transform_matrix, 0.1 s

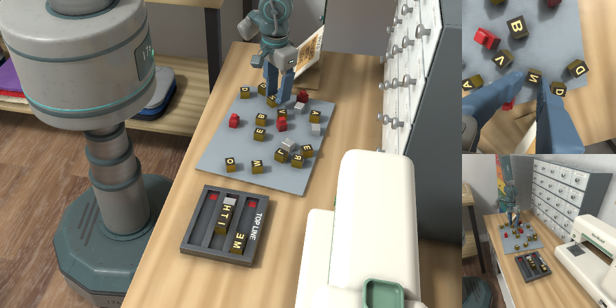R 486 -31 796, 0 0 -100, -64 77 0, 28. Camera 489 -1059 1581, -8 71 -70, 100 9 -2
matrix: -0.768 -0.641 0.002 0.486 -0.641 0.768 0.003 -0.031 -0.004 0.001 -1.000 0.796; gripper: 0.028

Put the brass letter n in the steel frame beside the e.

matrix: -0.768 -0.641 0.004 0.486 -0.641 0.768 0.002 -0.032 -0.004 -0.001 -1.000 0.790
